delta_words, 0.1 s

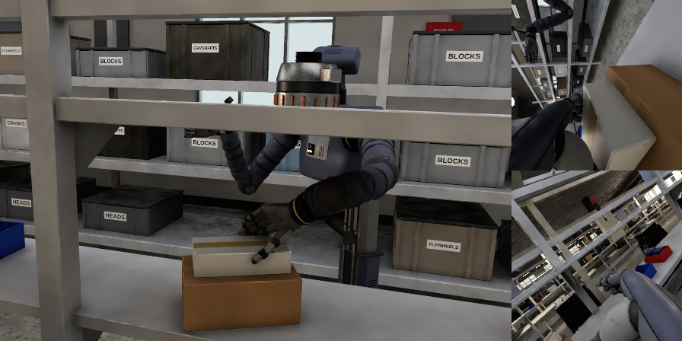R -164 145 1530, 22 17 -96, -94 -21 -25, 96, tips 15 -12 123, 21 106 124, 4 106 125, -13 107 122, -28 104 102. L 4 345 925, -73 67 -13, 16 -2 -99, 96, tips 15 6 123, 21 -121 113, 4 -113 123, -13 -111 118, -28 -110 98. Camera 1532, 1 18 98, 100 -3 0

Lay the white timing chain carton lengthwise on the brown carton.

R right 0 L up 2 tipaway 0t500502499i500499499m500499499r500499499l500499500
